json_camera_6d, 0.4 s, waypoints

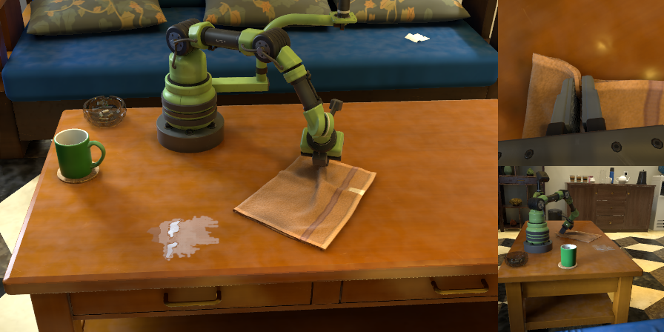R 182 -22 1576, 14 39 91, 97 13 -20, 7. Camera 866, 1 -84 -54
{"arm": {"position": [0.182, -0.022, 1.576], "rotation": [0.201, -0.911, 0.361, 0.970, 0.133, -0.205], "gripper": 0.007}}

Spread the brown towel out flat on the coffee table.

{"arm": {"position": [0.112, -0.033, 1.592], "rotation": [-0.083, -0.926, 0.369, 0.994, -0.049, 0.100], "gripper": 0.006}}
